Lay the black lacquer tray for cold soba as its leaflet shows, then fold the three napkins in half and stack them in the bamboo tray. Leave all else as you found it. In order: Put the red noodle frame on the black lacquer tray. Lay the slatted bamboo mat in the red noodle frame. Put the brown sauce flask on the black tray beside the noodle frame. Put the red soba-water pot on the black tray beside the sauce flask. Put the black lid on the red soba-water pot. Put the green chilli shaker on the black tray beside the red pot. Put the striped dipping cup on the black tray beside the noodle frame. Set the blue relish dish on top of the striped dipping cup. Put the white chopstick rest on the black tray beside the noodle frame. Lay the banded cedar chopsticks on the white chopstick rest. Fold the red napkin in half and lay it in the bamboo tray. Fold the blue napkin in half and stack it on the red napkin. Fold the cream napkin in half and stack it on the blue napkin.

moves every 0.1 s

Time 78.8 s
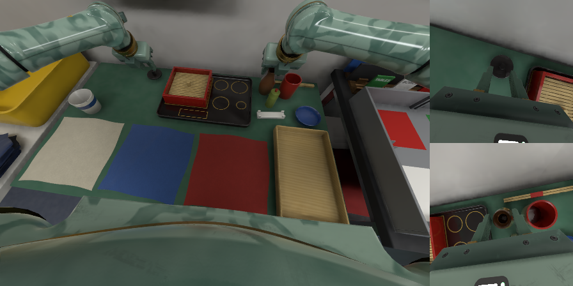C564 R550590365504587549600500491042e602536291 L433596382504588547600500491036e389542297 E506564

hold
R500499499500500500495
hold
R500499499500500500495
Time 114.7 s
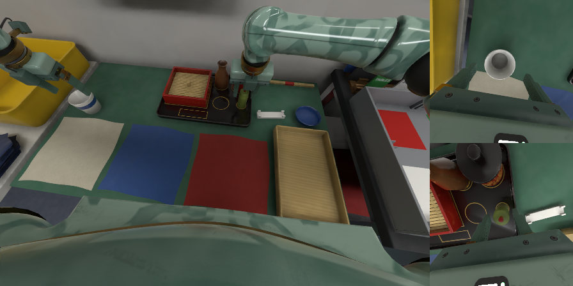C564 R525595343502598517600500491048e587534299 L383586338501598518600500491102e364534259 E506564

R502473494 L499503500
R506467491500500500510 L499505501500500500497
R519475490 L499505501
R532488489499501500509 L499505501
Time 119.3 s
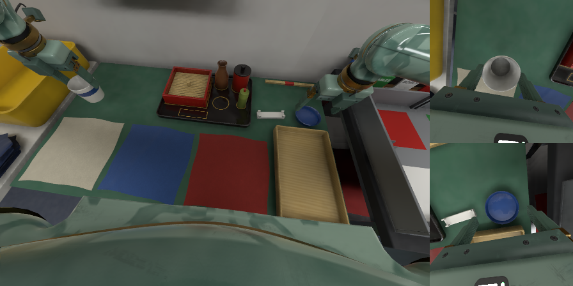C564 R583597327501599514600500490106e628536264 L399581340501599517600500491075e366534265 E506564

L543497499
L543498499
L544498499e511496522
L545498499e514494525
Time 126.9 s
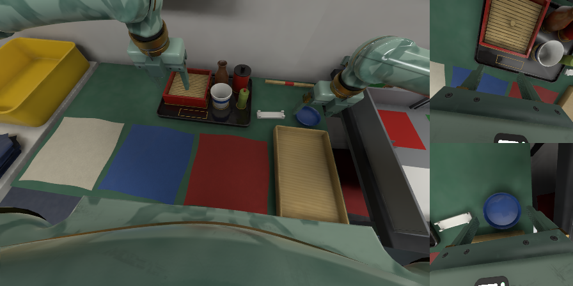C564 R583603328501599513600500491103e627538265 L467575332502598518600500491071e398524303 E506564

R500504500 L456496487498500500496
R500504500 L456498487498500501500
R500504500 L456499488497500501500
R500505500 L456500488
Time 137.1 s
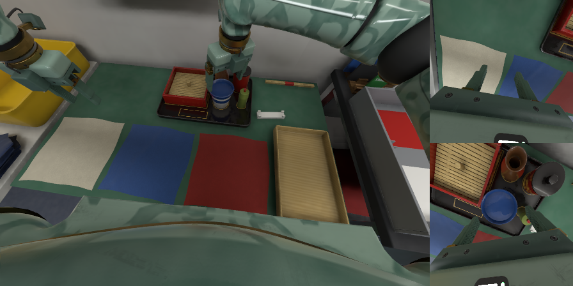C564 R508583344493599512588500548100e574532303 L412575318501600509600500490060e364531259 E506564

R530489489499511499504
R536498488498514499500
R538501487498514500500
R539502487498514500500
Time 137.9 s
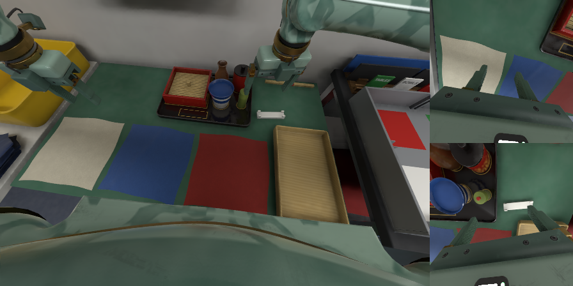C564 R540583334498599510600501510108e601526292 L412575318501600509600500490060e364531259 E506564

R534511489498512499500
R525522492499508500500
R516531495
R509533497
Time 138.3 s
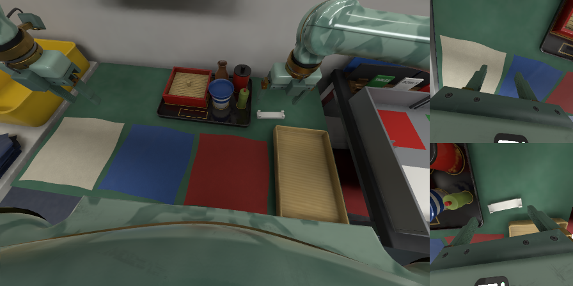C564 R549594331499600509600501500108e609531286 L412575318501600509600500490060e364531259 E506564

R505529498
R503521498
R502512499
R501505499
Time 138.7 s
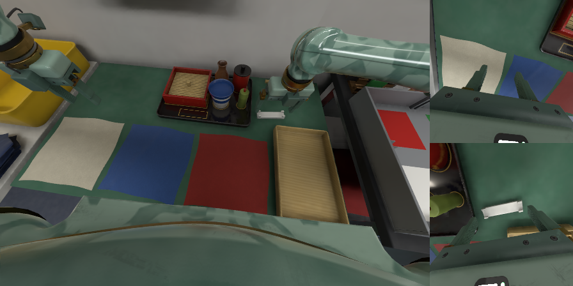C564 R550602330500600509600500501108e610536285 L412575318501600509600500490060e364531259 E506564

hold
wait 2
R500500500
R500502502499501499500
R500504503
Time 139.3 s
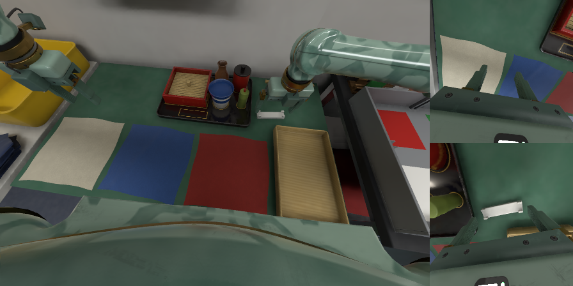C564 R551602331500600509600500500108e610537286 L412575318501600509600500490060e364531259 E506564

R500505502
R500505500
R500505499
R500505499
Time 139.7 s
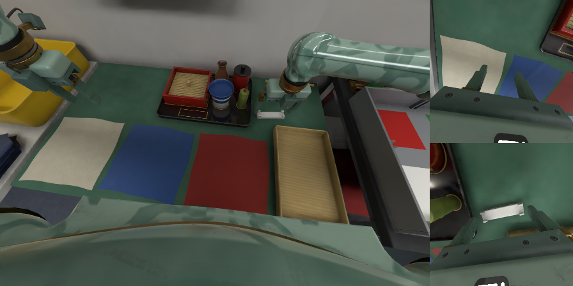C564 R551605331501600508600500500108e609538286 L412575318501600509600500490060e364531259 E506564

R500506500
R500506500
R500505499
R500505499
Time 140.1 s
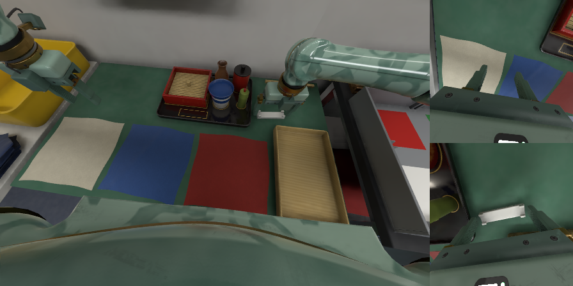C564 R551607331501600508600499500108e609539286 L412575318501600509600500490060e364531259 E506564

R500505500
R500504500
R500502500
R500502499
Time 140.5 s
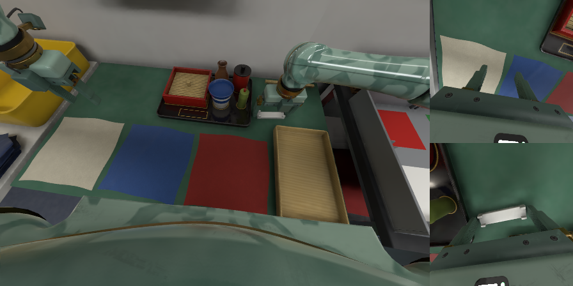C564 R551609331501600508600499500108e609540286 L412575318501600509600500490060e364531259 E506564

hold
hold
R500499500500500500496
hold
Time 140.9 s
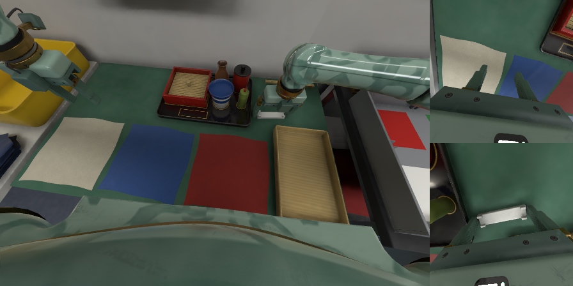C564 R551609331501600508600499500104e609541286 L412575318501600509600500490060e364531259 E506564

R500500499500500500496
R500500499
R500500499500500500496
hold
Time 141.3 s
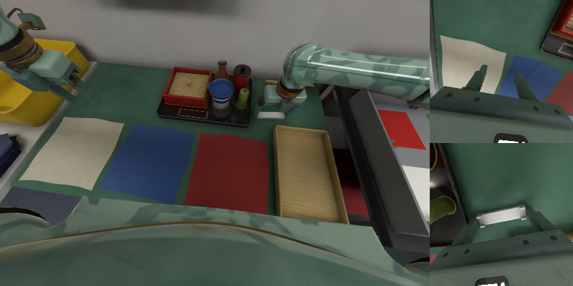C564 R551609331501600508600499500099e609541286 L412575318501600509600500490060e364531259 E506564

R500499500500500500496
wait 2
R500499499500500500505
R500494497
R499487496
R495477493
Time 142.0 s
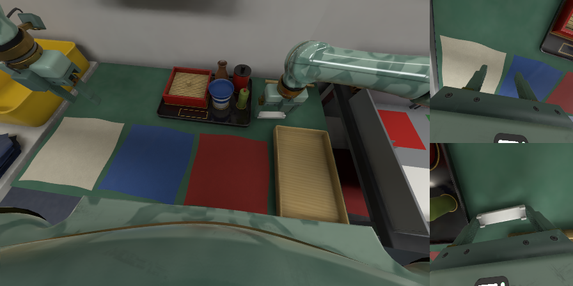C564 R550607330501600508600499500099e609539286 L412575318501600509600500490060e364531259 E506564

R488472491
R477480492
R467491495
R463497496
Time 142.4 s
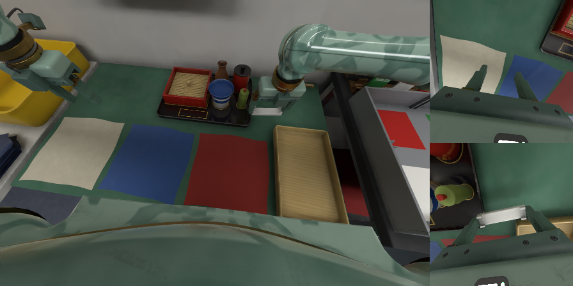C564 R541599328501600508600499500099e604534290 L412575318501600509600500490060e364531259 E506564

R462498497
R462499497
R462499499500501501500
R462499501500502501500
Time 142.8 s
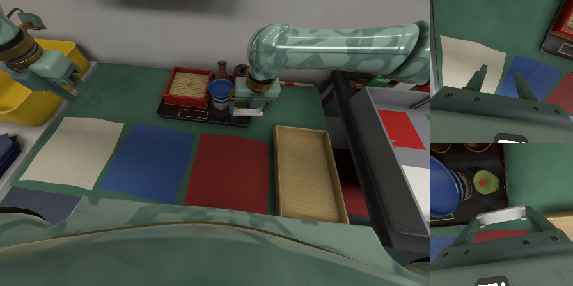C564 R525599327501600508600499499099e591533297 L412575318501600509600500490060e364531259 E506564

R463500502500503501500e467503513
R463500503501503500500e466503511
R463500504501503500500
R463499504500503501500
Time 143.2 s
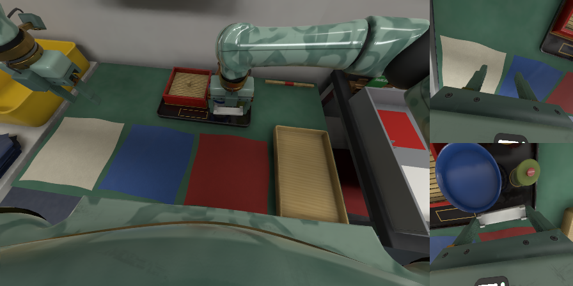C564 R509599328502600508600499494099e576533302 L412575318501600509600500490060e364531259 E506564

R463499504500503501500
R462499504501503501500
R461500504501503500500
R462500504500503500500
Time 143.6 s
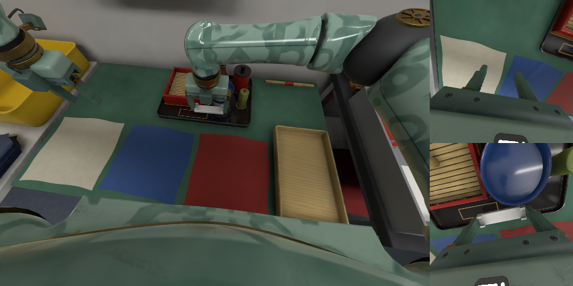C564 R492599330502600508599499490099e560533304 L412575318501600509600500490060e364531259 E506564

R465501504500503501500
R472508505501502501500
R481514506
R490514505
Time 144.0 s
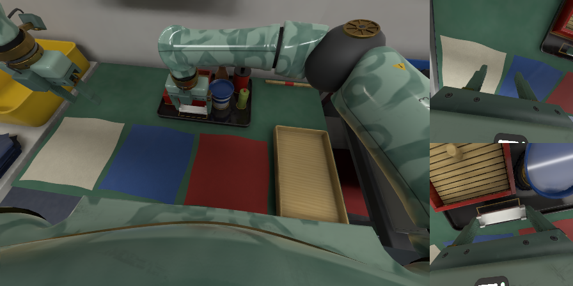C564 R480603332502600508599499487099e546537303 L412575318501600509600500490060e364531259 E506564

R496510504
hold
R500501500
hold
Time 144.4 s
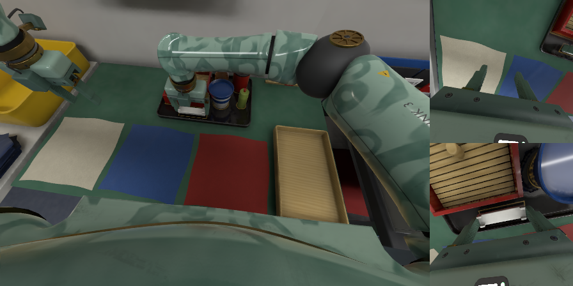C564 R479606333501600508599500487099e545539303 L412575318501600509600500490060e364531259 E506564

hold
R501500500
R501503500
R501504500
R501504499
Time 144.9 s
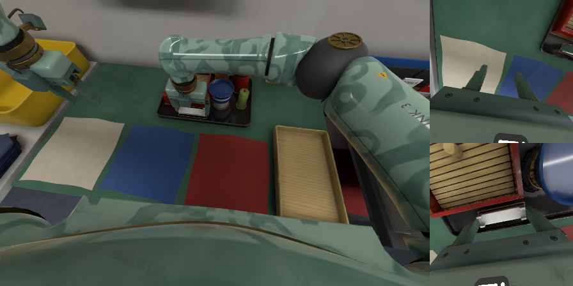C564 R479607334501600508599500487099e545539303 L412575318501600509600500490060e364531259 E506564

R501503499
R500503499
R500502500
R500501500
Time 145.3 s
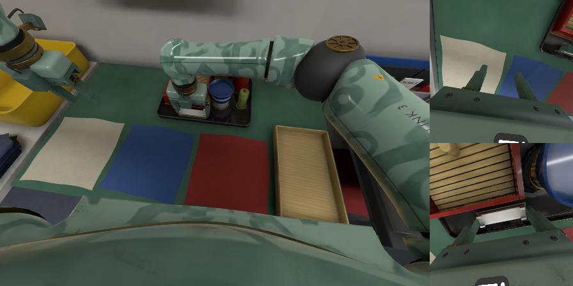C564 R479608333502600508599500487099e545540302 L412575318501600509600500490060e364531259 E506564

R500499499
R500499499
hold
hold
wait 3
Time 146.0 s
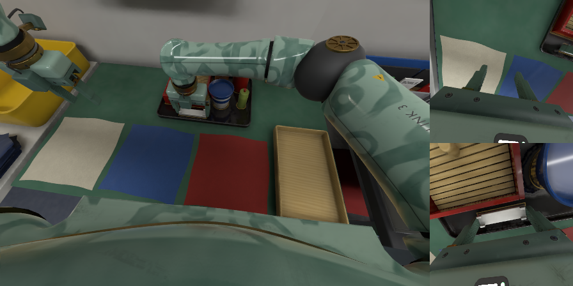C564 R479608333501600508599500487099e545540303 L412575318501600509600500490060e364531259 E506564

R500500500500500500510
R500500500500500500506
hold
hold
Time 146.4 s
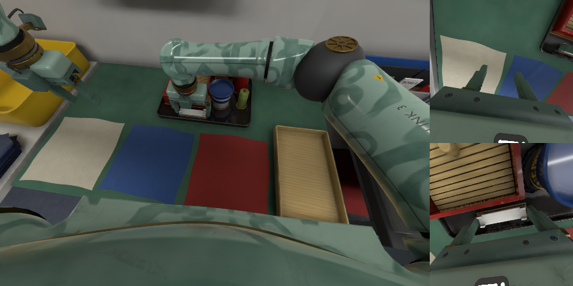C564 R479608334501600508599500487105e545540302 L412575318501600509600500490060e364531259 E506564

R501499499500500500503
hold
R500500500
hold
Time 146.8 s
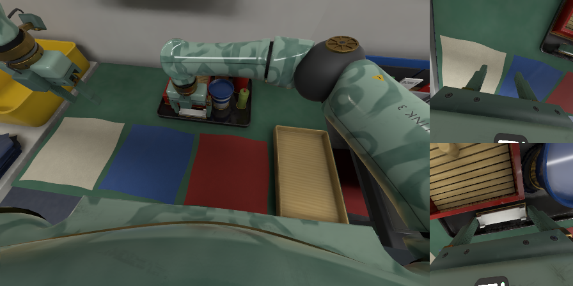C564 R479609334502600508599500487108e545540302 L412575318501600509600500490060e364531259 E506564

hold
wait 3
R500492499
R501482498
R503470496
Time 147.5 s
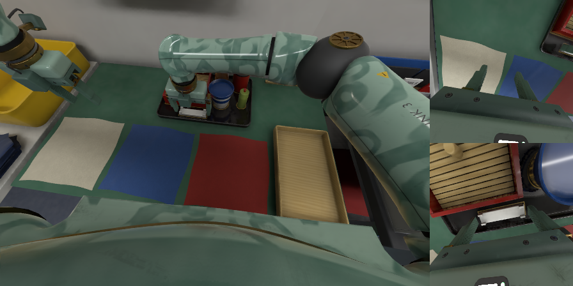C564 R479605333501600508599500487108e545538303 L412575318501600509600500490060e364531259 E506564

R506462495
R515463495499494500500
R523469494499488500497
R530476494498485500500
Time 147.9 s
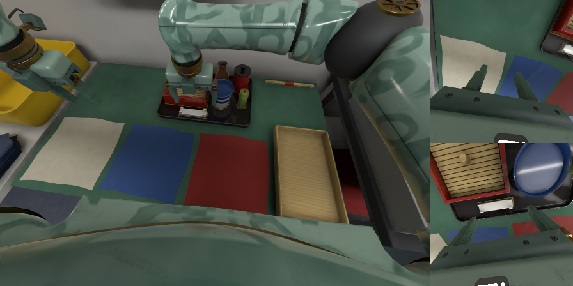C564 R485590331500600508600500495108e554529304 L412575318501600509600500490060e364531259 E506564

R534480495498485500500
R537483497498484499500
R538487499498483499500
R538493502499484499500
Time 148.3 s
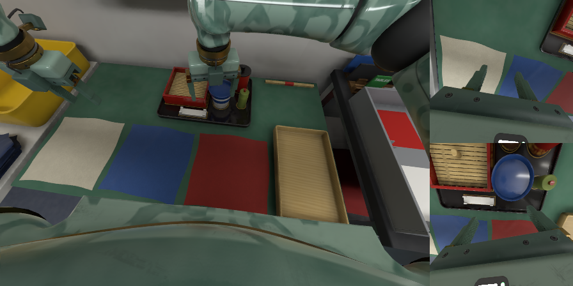C564 R500583330499600506598500519105e569526303 L412575318501600509600500490060e364531259 E506564

R538498506499485499497
R538500507499484499500
R537500507499484499500
R537500507499485499500
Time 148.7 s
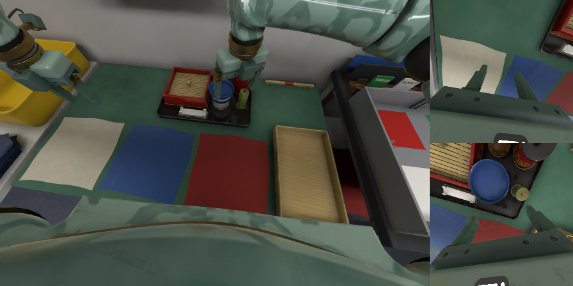C564 R516583333498600504591500542102e583529300 L412575318501600509600500490060e364531259 E506564

R537500507499485499500
R539501508500485499500
R539501508500484499497e524512489
R539500508500484499500
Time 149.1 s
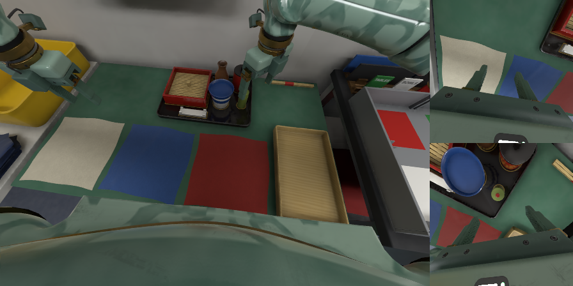C564 R532583336498600503579500562099e594533296 L412575318501600509600500490060e364531259 E506564

R538500508499485499500
R537500508499485498500
R537501508500485498500
R538500508500484499500
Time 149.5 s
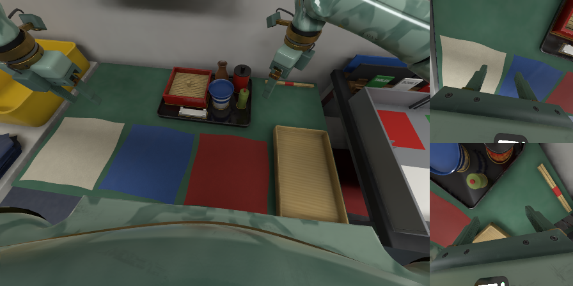C564 R548583340499600501562499578099e602537291 L412575318501600509600500490060e364531259 E506564

R539500508500484499497
R538501508500484499500
R535503509500485499500
R531509513500486499500
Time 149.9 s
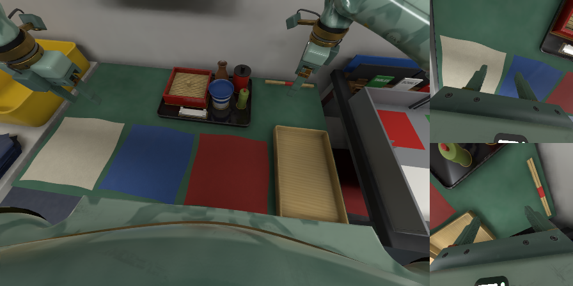C564 R565584344499600500542500591096e608539287 L412575318501600509600500490060e364531259 E506564

R526516519500486499500
R519524524500487499500
R513529527501489499500
R509529526501490500500
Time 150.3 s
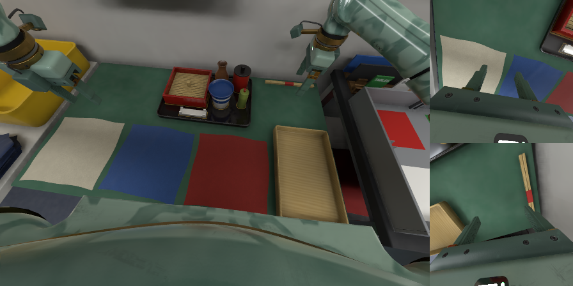C564 R574594354500600499524501597096e604546289 L412575318501600509600500490060e364531259 E506564

R507526523501491500500
R505518516501494499500
R502511509501497499500
R500504505
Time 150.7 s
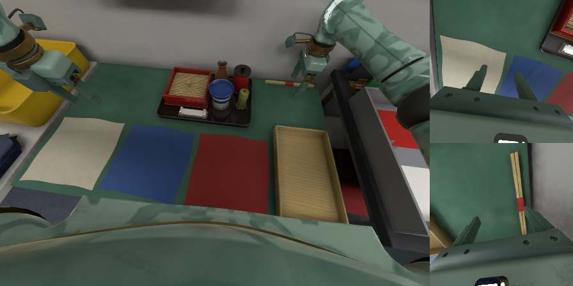C564 R576602361500600499514501599096e598550292 L412575318501600509600500490060e364531259 E506564

hold
R499499500501500500500
hold
hold
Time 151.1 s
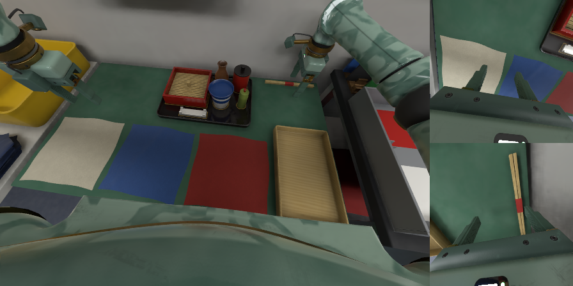C564 R576602361500600500514500599096e597551292 L412575318501600509600500490060e364531259 E506564

hold
R499501501
R498503502
R498504502
R499504502
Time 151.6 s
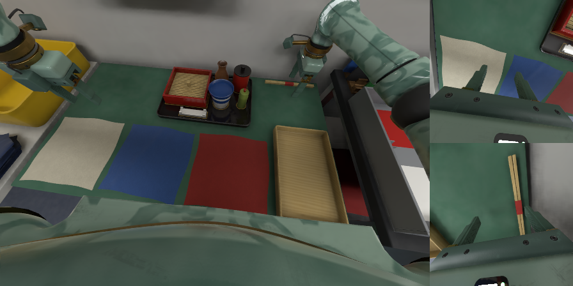C564 R575604362500600500514500599096e596551293 L412575318501600509600500490060e364531259 E506564

R501505502
R501505501
R500505501
R500505500
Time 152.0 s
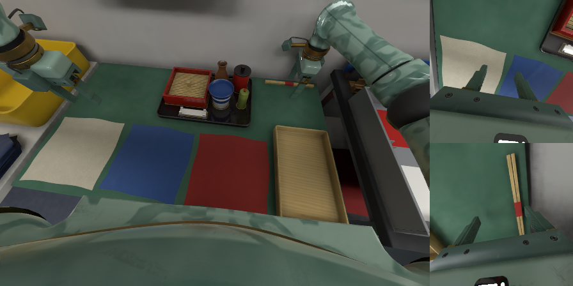C564 R576606363500600500514500599096e595552293 L412575318501600509600500490060e364531259 E506564

R500505500
R500505500
R500505500
R500505499
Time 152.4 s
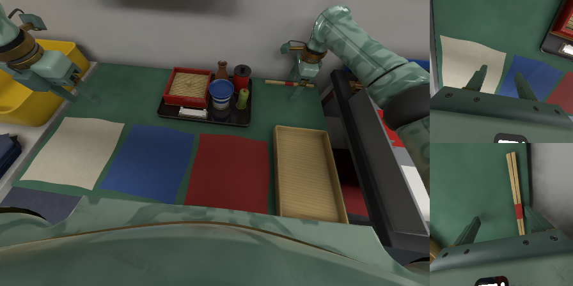C564 R576609363500600500514500599096e594553293 L412575318501600509600500490060e364531259 E506564

R500504499
R500502499
R500502500
hold
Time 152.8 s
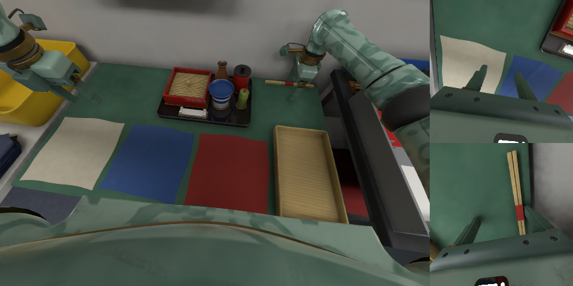C564 R576610363500600500514500599096e594554293 L412575318501600509600500490060e364531259 E506564

hold
hold
R500500499500500500495
hold
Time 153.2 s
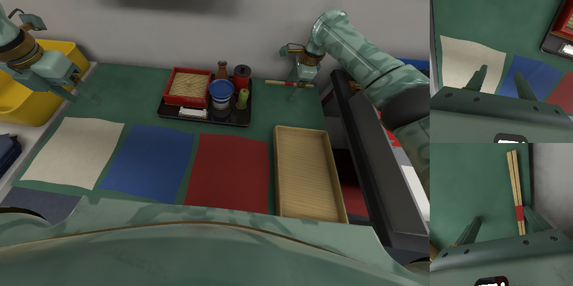C564 R576610363500600500514500599091e594554293 L412575318501600509600500490060e364531259 E506564

R500500499500500500495
hold
R500500500500500500495
hold
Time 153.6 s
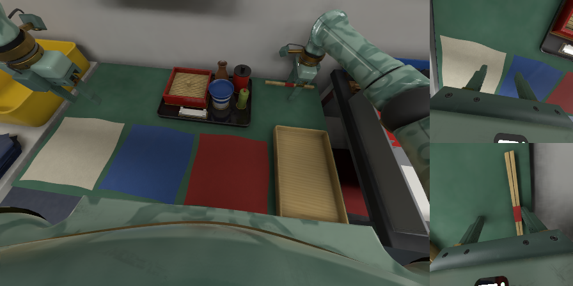C564 R576611363500600500514500599081e594554293 L412575318501600509600500490060e364531259 E506564

R500499500500500500495
hold
R500499499500500500496
hold
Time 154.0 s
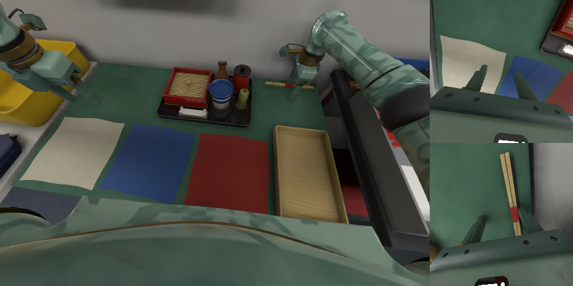C564 R575610363500600500514500599072e594554293 L412575318501600509600500490060e364531259 E506564

R500500499500500500495
hold
R500499500500500500495
hold
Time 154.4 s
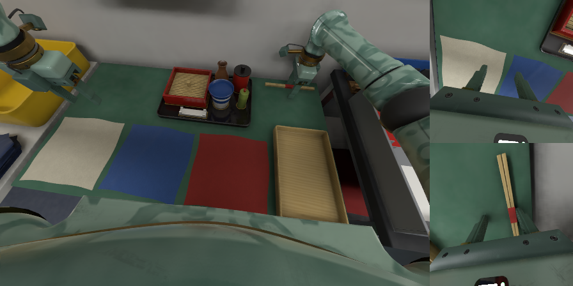C564 R575611363500600500514500599062e594554293 L412575318501600509600500490060e364531259 E506564

R500499500500500500496
hold
R500500499500500500495
hold
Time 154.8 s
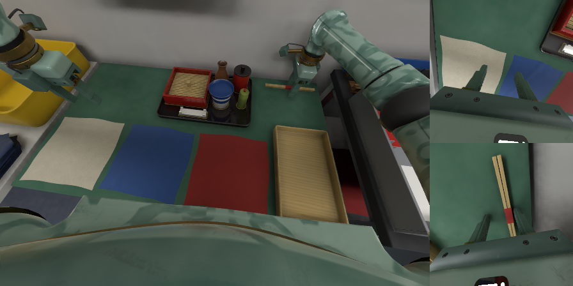C564 R575610363500600500514500599053e594554293 L412575318501600509600500490060e364531259 E506564

R500499499500500500495
hold
R501499500500500500495
hold
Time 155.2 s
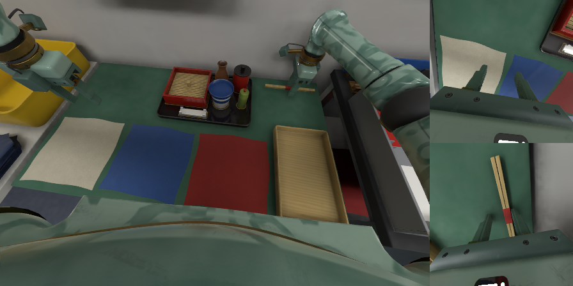C564 R576610363500600500514500599043e594554293 L412575318501600509600500490060e364531259 E506564

R500500499500500500495
hold
R500500499500500500495
hold
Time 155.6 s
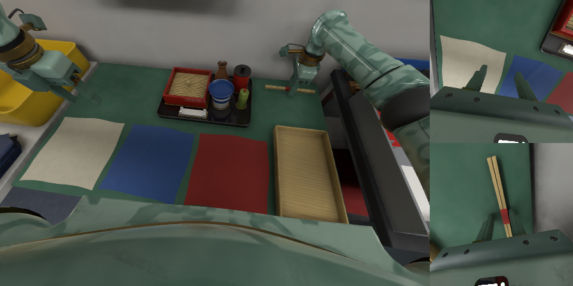C564 R576611363500600500514500599033e594554293 L412575318501600509600500490060e364531259 E506564

R500499500500500500495
hold
R500499500500500500495
hold
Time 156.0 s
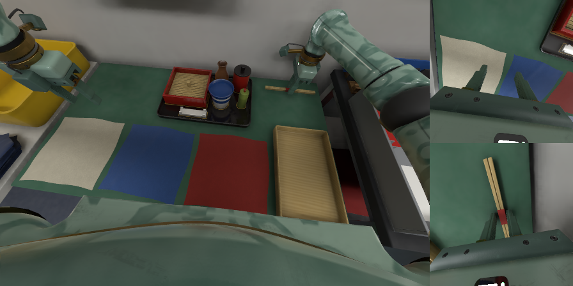C564 R576610363500600500514500599023e594554293 L412575318501600509600500490060e364531259 E506564

R500500499500500500495
hold
R500500499500500500495
R500499500
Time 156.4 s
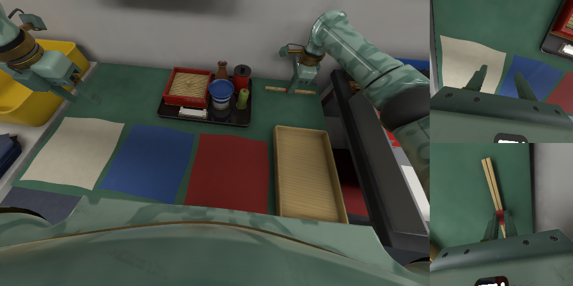C564 R576611363500600500514500599014e594554293 L412575318501600509600500490060e364531259 E506564

R500499500500500500496
hold
R500499499501500500496
R500499499501500500504
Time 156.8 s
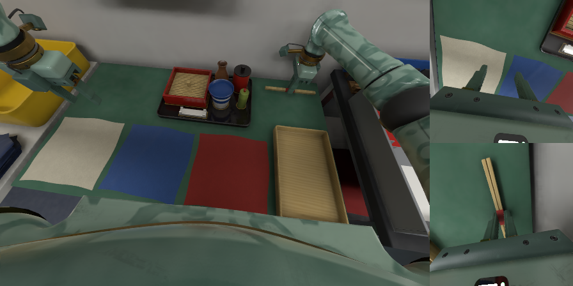C564 R576610363500600500514500599013e594554293 L412575318501600509600500490060e364531259 E506564

hold
hold
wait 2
R500494497
R499487493
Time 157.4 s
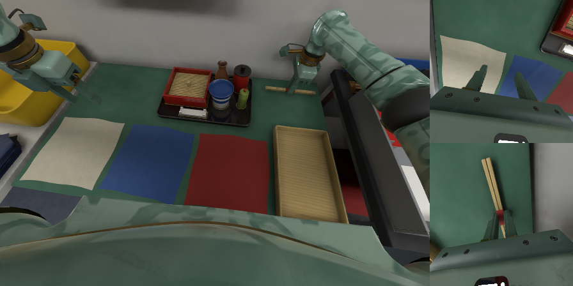C564 R576610362500600500514500599013e595554292 L412575318501600509600500490060e364531259 E506564

R498478486
R496472480
R492476473
R487484467
